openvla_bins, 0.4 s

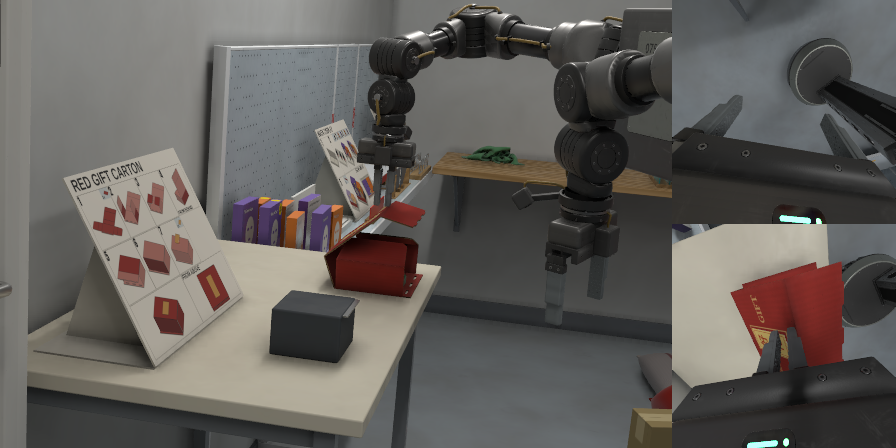R 95 -49 2032, -8 98 20, 97 12 -22, 11. L 322 105 1342, -2 95 31, 64 -23 73, 110. Base. Camera 506, 7 -98 -20

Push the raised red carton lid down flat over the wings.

147 163 131 128 128 128 26 128 128 128 128 128 128 254 128 128 128
